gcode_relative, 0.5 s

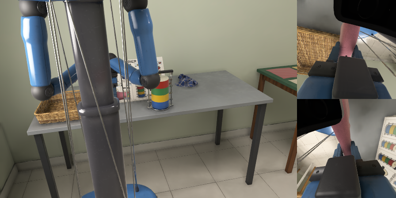R 278 -83 142, 0 0 -100, 100 -1 0, 28. L 277 46 142, 0 0 -100, -100 1 0, 42. Base. Camera -1068 -41 715, 89 -17 -42, -20 -98 -4

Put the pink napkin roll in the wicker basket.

T1 G91 G1 X0.0 Y0.0 Z0.0 A0.0 B0.0 C0.0 S26.2
T2 G91 G1 X0.0 Y0.0 Z0.0 A0.0 B0.0 C0.0 S39.3
M100 (base) 9.8 7.0 0.0
